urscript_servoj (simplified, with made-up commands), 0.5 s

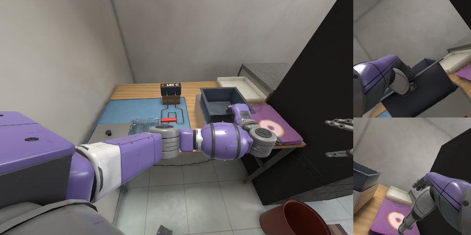R joints 28 41 8 82 95 -48 -46, 561 -363 255, 54 40 -74, 73 22 65, 96, tips 15 -12 123, 21 106 124, 4 106 125, -13 107 122. L joints 62 -1 -73 77 -29 -96 85, 576 -34 224, 58 27 -77, -70 -32 -64, 0, tips 15 -43 122, 23 -57 125, 5 -54 126, -13 -55 123. Torso joints 524. Base. Head 26 45. Camera 96 35 613, 64 31 -71, 43 -90 0
right: servoj([0.4864, 0.7226, 0.1399, 1.4242, 1.6650, -0.8310, -0.8083])
right: rq_move(0)
right: set_thumb([0.015, -0.012, 0.123])
right: set_index([0.021, 0.106, 0.124])
right: set_middle([0.004, 0.106, 0.125])
right: set_ring([-0.013, 0.107, 0.122])
left: servoj([1.0883, -0.0182, -1.2753, 1.3523, -0.4996, -1.6781, 1.4901])
left: rq_move(255)
left: set_thumb([0.015, -0.043, 0.122])
left: set_index([0.023, -0.057, 0.125])
left: set_middle([0.005, -0.054, 0.126])
left: set_ring([-0.013, -0.055, 0.123])
set_torso([0.524])
set_base([0.000, 0.000, 0.0000])
set_head([0.4468, 0.7867])

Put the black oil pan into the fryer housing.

right: servoj([0.4841, 0.7223, 0.1407, 1.4247, 1.6654, -0.8309, -0.8091])
left: servoj([1.0958, -0.0316, -1.3937, 1.2394, -0.4570, -1.6526, 1.6365])
left: set_thumb([0.019, -0.078, 0.101])
left: set_index([0.019, -0.032, 0.113])
left: set_middle([0.005, -0.042, 0.119])
left: set_ring([-0.012, -0.044, 0.118])
set_base([0.000, 0.000, 0.0003])
